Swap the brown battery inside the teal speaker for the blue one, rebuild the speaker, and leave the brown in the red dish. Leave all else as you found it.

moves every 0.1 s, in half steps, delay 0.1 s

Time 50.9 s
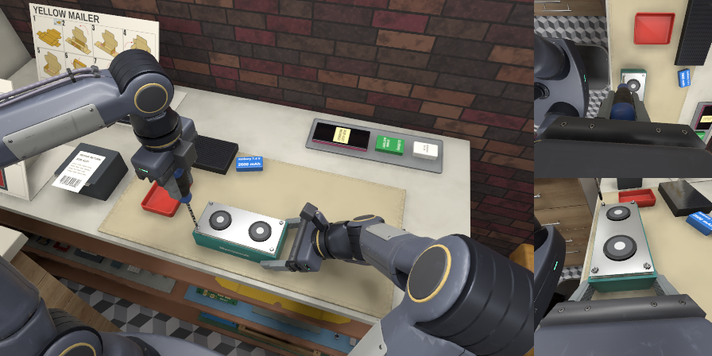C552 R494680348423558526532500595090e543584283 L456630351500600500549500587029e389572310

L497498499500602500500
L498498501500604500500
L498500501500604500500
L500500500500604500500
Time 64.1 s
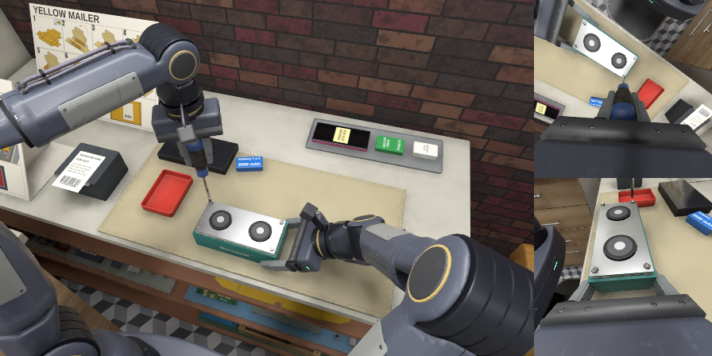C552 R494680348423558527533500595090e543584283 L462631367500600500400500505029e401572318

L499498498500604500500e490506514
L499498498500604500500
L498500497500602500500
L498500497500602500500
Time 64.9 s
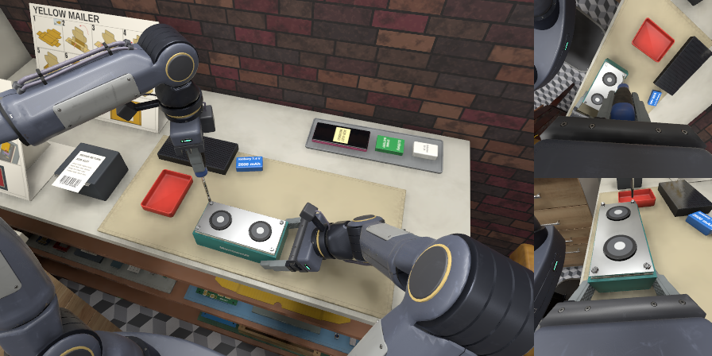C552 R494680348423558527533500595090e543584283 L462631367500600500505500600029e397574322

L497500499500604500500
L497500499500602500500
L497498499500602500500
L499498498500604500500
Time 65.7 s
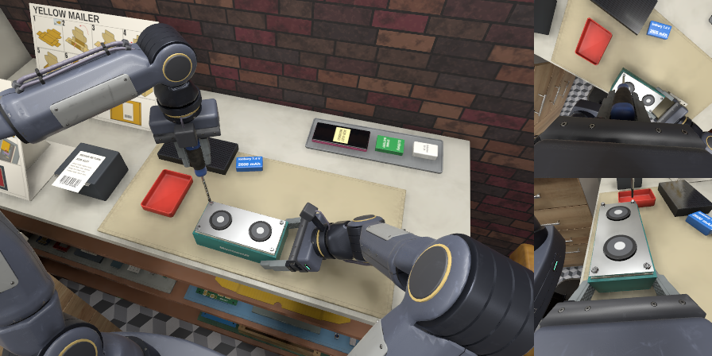C552 R494680348423558527533500595090e543584283 L461631367499600500600501495029e395576326

L500498500500604500500e492514520
L500500500499596498500
L498508501499562498500
L499512498500520500500
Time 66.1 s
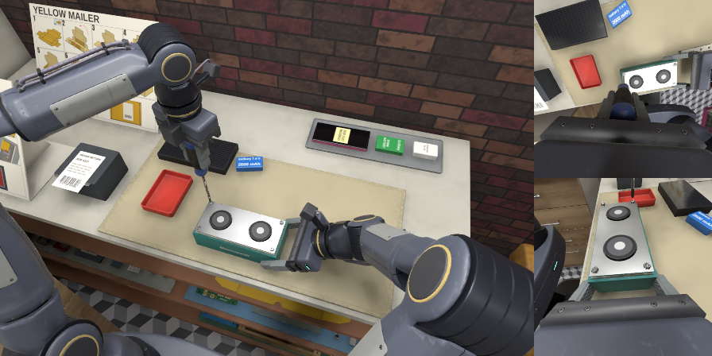C552 R494680348423558527533500595090e543584283 L461631368500600500572500430029e393579329

L498510497
hold
hold
L499502498
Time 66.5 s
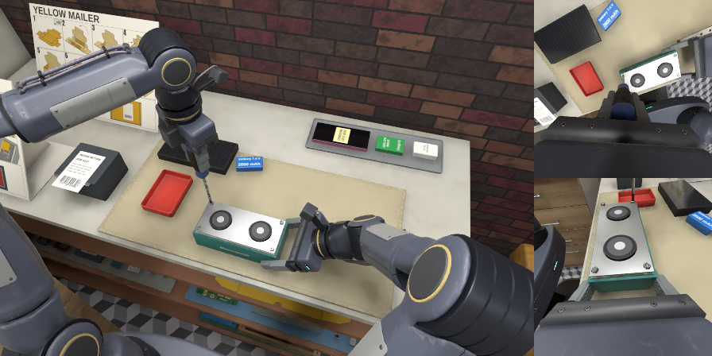C552 R494680348423558527533500595090e543584283 L461632368500600500569500427029e393579329

L499502498498492501500
L498502497500456500500
L498502497500418500500
L498502497500398500500
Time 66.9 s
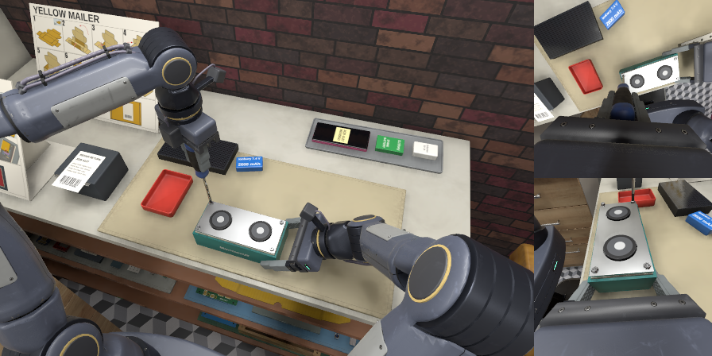C552 R494680348423558527533500595090e543584283 L461632368501600500583500445029e393578327

L499502496498396501500
L499502496498396501500
L499502496498394501500
L499502496500394500500
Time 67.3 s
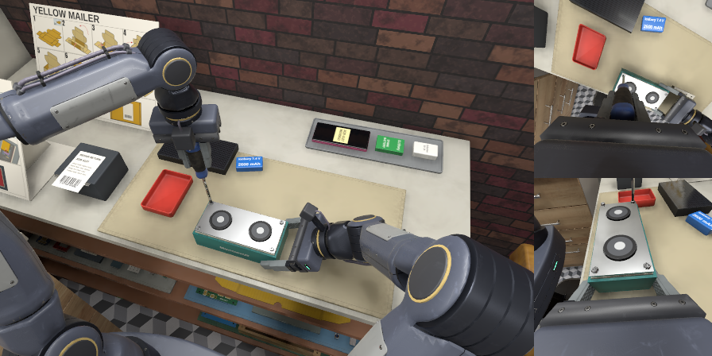C552 R494680348423558527533500595090e543584283 L461632367500600500598500519029e395576325

L499502496500396500500
L499502498498394501500
L499502498498396501500
L501500497498396501500
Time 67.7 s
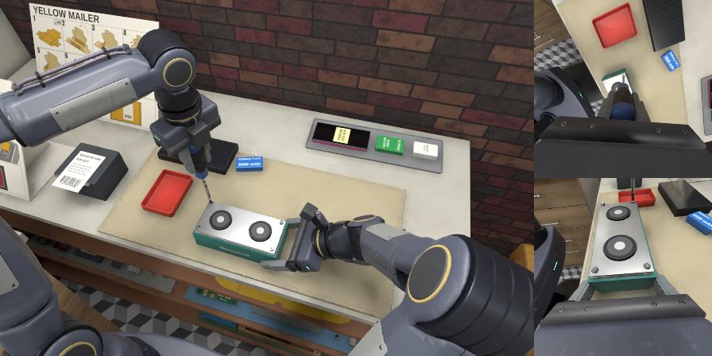C552 R494680348423558527533500595090e543584283 L461632367501600500564500577029e396575323

L501500497499394503500
L501500497498394501500
L499500498500398500500
L499500498498396501500
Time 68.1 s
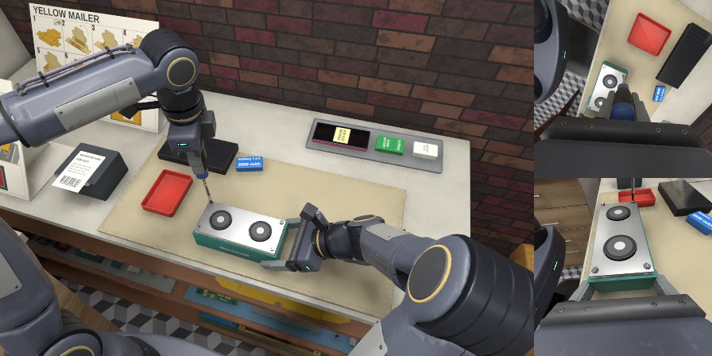C552 R494680348423558527533500595090e543584283 L462632367500600500481500598029e398573320

L499500498498396501500
L499500498498396501500
L499500498498396501500
L497500499498396501500
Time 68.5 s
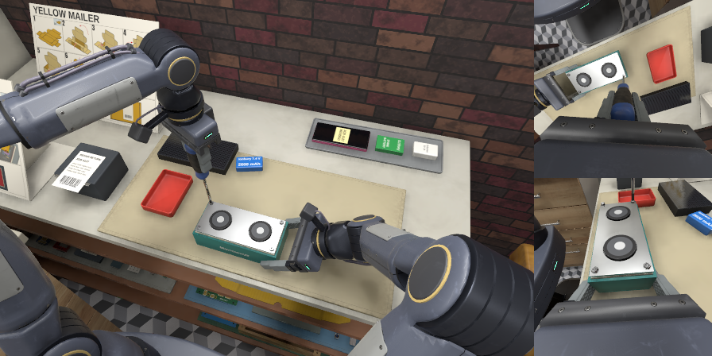C552 R494680348423558527533500595090e543584283 L462632367500600500416500555029e400572319

L497500499498398501500
L497500499498398501500
L497500499498396501500
L496500498498398501500
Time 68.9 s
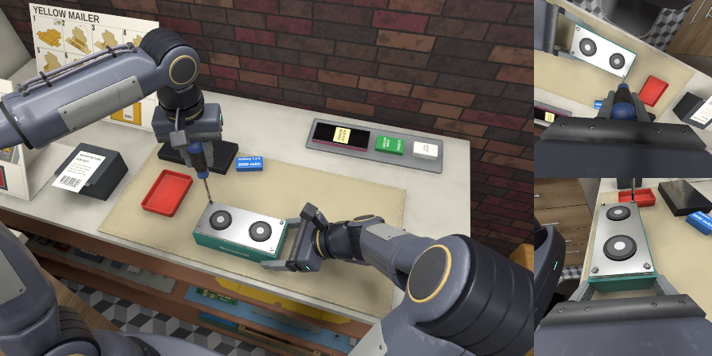C552 R494680348423558527533500595090e543584283 L462632368500600500402500480029e402572317

L498498497500404500500
L498492497498440501500
L499486498498488501500
L499488498500540500500
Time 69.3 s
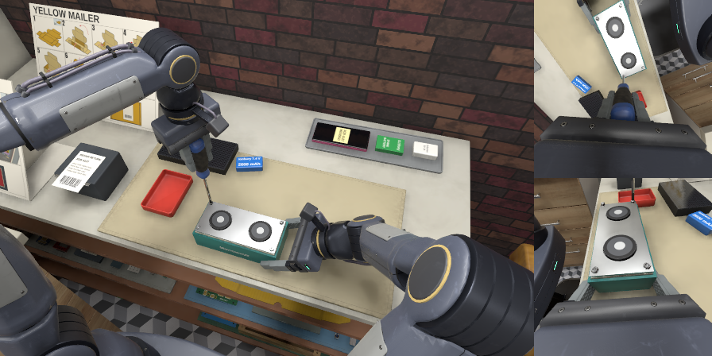C552 R494680348423558526533500595090e543584283 L462631368500600500427499432029e403571316

L501494497500582500500
L499498498500600500500
L501498497500604500500
L499498496500602500500
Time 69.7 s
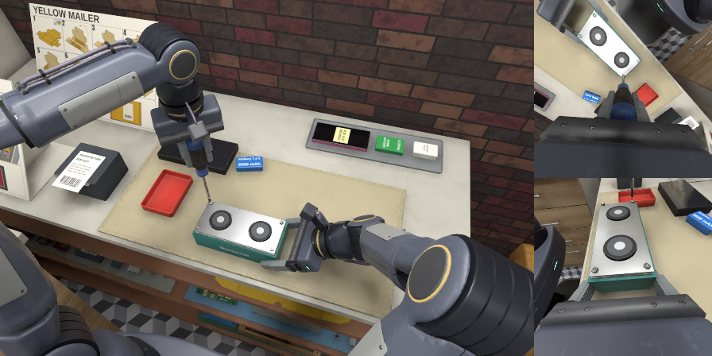C552 R494680348423558527533500595090e543584283 L462630368500600500403500476029e402572317

L499498496500604500500
L498498497500604500500
L498498497500602500500e490506514
L498500497500602500500
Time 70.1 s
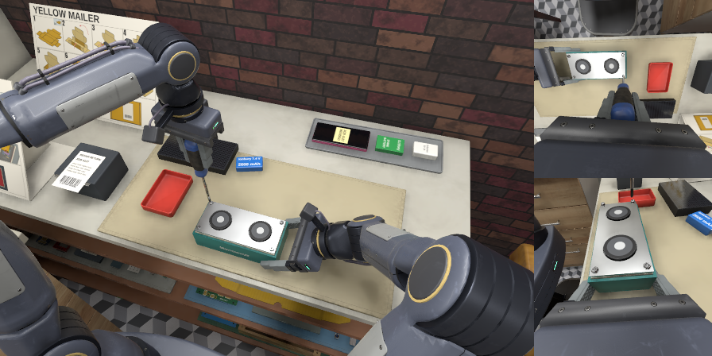C552 R494680348423558527533500595090e543584283 L462630367500600500415500552029e400572319

L497500499500604500500
L499498498500602500500
L498498497500604500500
L496498498500602500500
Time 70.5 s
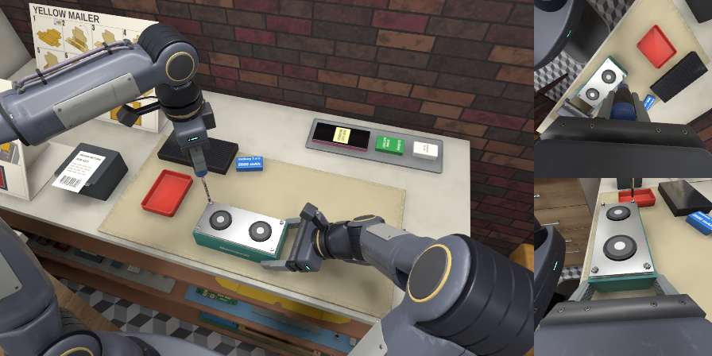C552 R494680348423558527533500595090e543584283 L462630367500600500486500599029e398574321

L496498498500602500500
L497500499500604500500
L497500499500604500500
L499498498500604500500
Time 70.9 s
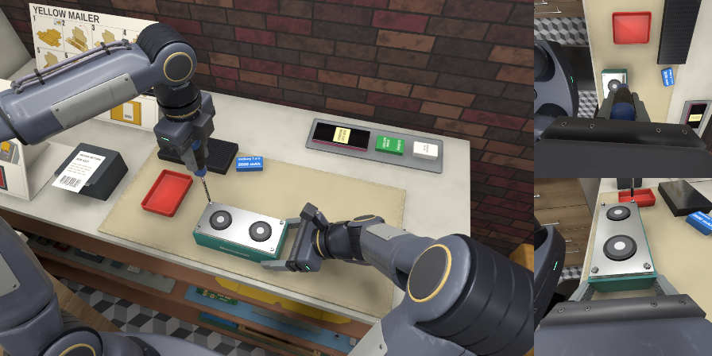C552 R494680348423558527533500595090e543584283 L461630367500600500560500580029e396575323

L499498498500602500500
L497498499500604500500
L497498499500602500500
L498498501500602500500
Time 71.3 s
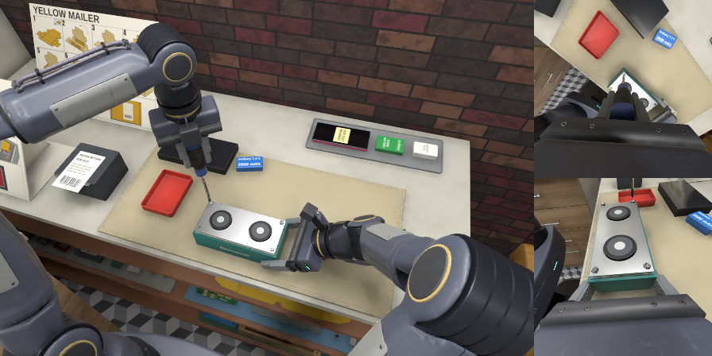C552 R494680348423558527533500595090e543584283 L461630367500600500599500514029e395576325

L500498500500604500500
L500498500500604500500
L500500500500596500500
L499508498499560498500e491510516
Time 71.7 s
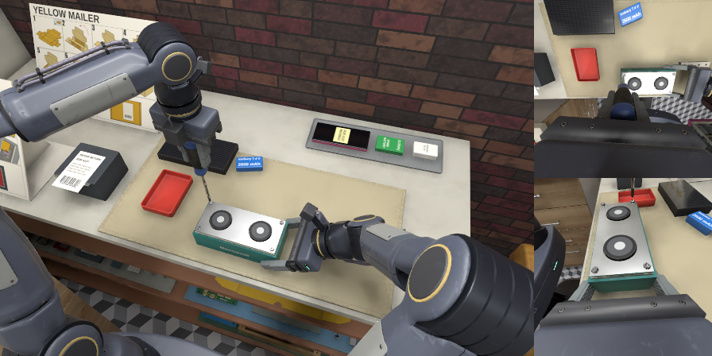C552 R494680348423558527533500595090e543584283 L461630368499600500580500441029e394578328

L499514498500520500500
hold
L498502497500500500500
hold
